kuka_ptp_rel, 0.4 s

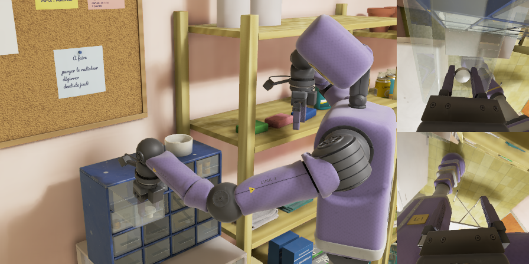R joints 105 70 -57 138 -50 115 -102, 184 -197 422, 0 0 -100, 0 -100 0, 68. L joints 61 20 -31 64 47 -98 -8, 481 144 253, 19 -20 -96, -48 -88 9, 30. Torso joints 552. Camera -44 994 779, 39 -87 -31, -91 -41 -1

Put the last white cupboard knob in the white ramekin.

L: PTP_REL {A1 5.37, A2 -0.41, A3 0.60, A4 -1.45, A5 0.90, A6 -4.50, A7 0.18}
L: GRIP(19.9)
